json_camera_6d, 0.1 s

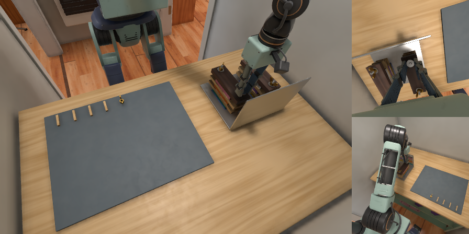R 224 -93 627, -5 54 84, -91 32 -26, 24. Base. Camera 605, 5 -53 -84
{"arm": {"position": [0.224, -0.093, 0.627], "rotation": [0.405, 0.782, -0.473, -0.913, 0.318, -0.257], "gripper": 0.024}, "base": [0.000, 0.000, 0.000]}

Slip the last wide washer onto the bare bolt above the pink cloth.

{"arm": {"position": [0.224, -0.092, 0.629], "rotation": [0.405, 0.783, -0.472, -0.913, 0.318, -0.257], "gripper": 0.014}, "base": [0.000, 0.000, 0.000]}
